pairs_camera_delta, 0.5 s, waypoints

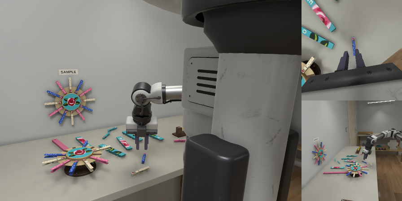R -34 174 804, -2 87 48, 100 1 2, 20. Base. Camera 398, 2 -98 -20

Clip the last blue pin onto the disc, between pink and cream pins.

position x=+5 y=+50 z=+19 rotation rx=+0.8 ry=+6.1 rz=+1.6 | base forward=+0 left=+0 turn_left=+0.0
